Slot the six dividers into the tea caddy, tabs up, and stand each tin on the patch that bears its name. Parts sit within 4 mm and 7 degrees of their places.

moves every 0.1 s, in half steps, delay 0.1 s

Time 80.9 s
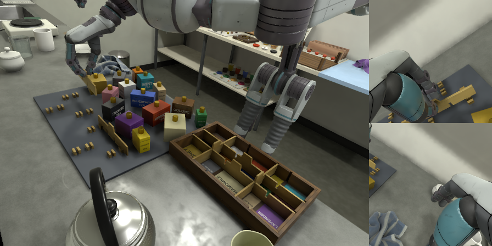C534 R412542523500600501424501435119t521486652i530630654m506630655e496531622 L427574426493600493578510562000t521453653i534433654m509432654e555515393

L591486440500532500500e595488396
L597496442500536500500e607492400
L596502443501538498500e610496410
L592500446502538497500e611492420
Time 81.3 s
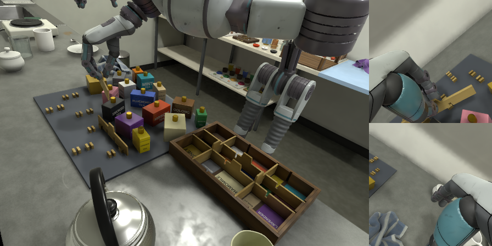C534 R412542523500600501424500435119t521486652i530630654m506630655e496532622 L445571415491599494589510545000t521453653i534433654m509432654e574513373

L586502446501538498500e611490430
L585500448503538500500e609484438
L585500448503540500500e606482446
L583500447501540498500e603480454
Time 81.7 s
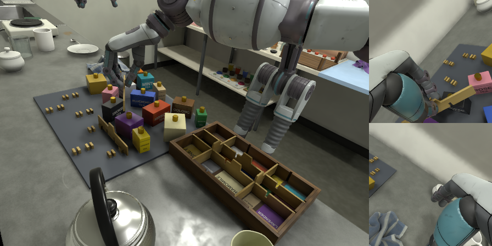C534 R412542523500600500424500435119t521486652i530630654m506630655e496532622 L463572405491599497598510519000t521453653i534433654m509432654e597511358

L582502448501538498500e598478460
L581500450501538498500
L581502450501540498500
L580500447501540498500
